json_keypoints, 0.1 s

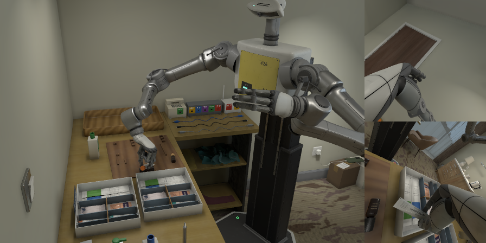R 595 -213 108, 28 6 -96, -46 89 -8, 9, tips 16 33 134, 17 67 135, 7 48 69, -11 45 62. L 591 326 610, 54 -84 -2, -79 -50 -35, 104, tips 9 10 133, 25 -112 135, 7 -113 135, -11 -113 131. Base. Camera 1276 918 930, -57 -71 -41, -79 62 1
{"right": {"points": [561.5, -220.3, 222.5, 602.0, -225.4, 108.7, 588.8, -200.0, 106.5], "thumb": [15.6, 32.7, 134.3], "index": [16.6, 67.1, 135.3], "middle": [6.9, 48.2, 69.3], "ring": [-10.8, 45.5, 62.1]}, "left": {"points": [527.0, 427.4, 612.1, 542.4, 295.4, 588.4, 640.4, 356.9, 632.0], "thumb": [8.8, 9.9, 133.1], "index": [24.9, -112.5, 134.8], "middle": [6.5, -112.5, 135.3], "ring": [-11.4, -113.2, 131.3]}, "base": [0.0, 0.0, 0.000]}

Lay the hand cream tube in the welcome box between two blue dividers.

{"right": {"points": [568.8, -173.5, 222.0, 615.6, -180.2, 111.2, 610.6, -160.8, 109.8], "thumb": [15.9, 39.1, 132.2], "index": [17.4, 60.7, 133.4], "middle": [6.8, 47.7, 69.5], "ring": [-10.7, 44.7, 62.7]}, "left": {"points": [527.6, 427.9, 611.5, 543.0, 295.9, 587.7, 641.0, 357.5, 631.3]}}
